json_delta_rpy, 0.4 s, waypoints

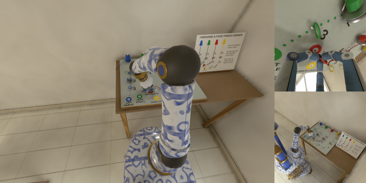R 469 -19 803, 6 -47 -88, 10 -87 48, 9, tips 0 -12 132, 12 6 132, -12 6 133. Base. Head -6 51. Camera 15 143 1366, 62 -7 -78, -11 -99 0

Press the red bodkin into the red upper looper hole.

{"arm": {"position": {"x": 1.5, "y": -3.9, "z": -4.1}, "rotation": {"roll": 0.1, "pitch": 0.0, "yaw": 0.0}, "grip": 0.04, "thumb": {"thumb_x": 0.0, "thumb_y": 0.1, "thumb_z": 0.0}, "index": {"index_x": -3.1, "index_y": -0.3, "index_z": -1.9}, "middle": {"middle_x": 2.1, "middle_y": -0.2, "middle_z": -1.2}}, "base": {"forward": -0.2, "left": 0.0, "turn_left": 0.0}, "head": {"pan": 0.1, "tilt": 0.0}}
